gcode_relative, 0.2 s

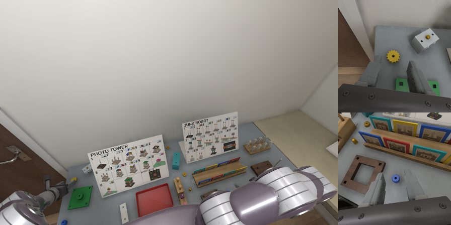R 191 -468 870, 61 36 -70, 49 -87 -1, 40. L 523 457 841, 69 -13 -71, -18 -98 0, 54. Base. Head -17 43. Camera 20 -25 1743, 70 -21 -68, -29 -96 0

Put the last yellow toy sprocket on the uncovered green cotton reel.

T2 G91 G1 X6.3 Y-1.1 Z-3.4
